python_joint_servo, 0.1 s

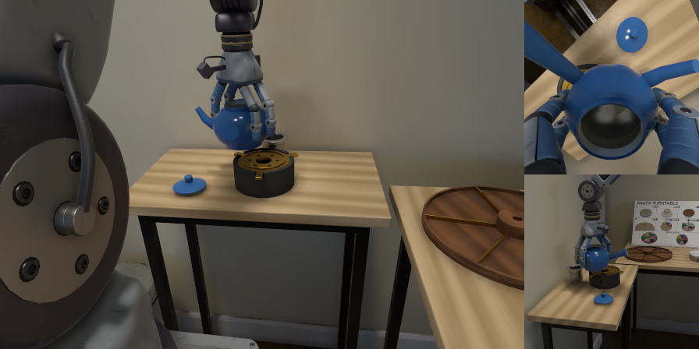R joints 2 33 101 1 47 -55, 867 -18 123, -1 1 -100, 60 80 0, 109, tips 19 -63 148, 18 62 147, -18 61 147, -18 -63 147. Torso joints 337. Camera 179 -181 357, 88 16 -45, 16 -99 -5
arm.servo_j([0.036, 0.570, 1.756, 0.012, 0.824, -0.968])
arm.gripper.move(0.109)
arm.move_thumb(0.019, -0.063, 0.148)
arm.move_index(0.018, 0.062, 0.147)
arm.move_middle(-0.018, 0.061, 0.147)
arm.move_ring(-0.018, -0.063, 0.147)
torso.move(0.337)

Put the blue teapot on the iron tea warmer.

arm.servo_j([0.099, 0.546, 1.806, 0.012, 0.809, -1.010])
arm.gripper.move(0.095)
arm.move_thumb(0.019, -0.034, 0.149)
arm.move_index(0.018, 0.017, 0.146)
arm.move_middle(-0.018, 0.017, 0.146)
arm.move_ring(-0.018, -0.016, 0.146)
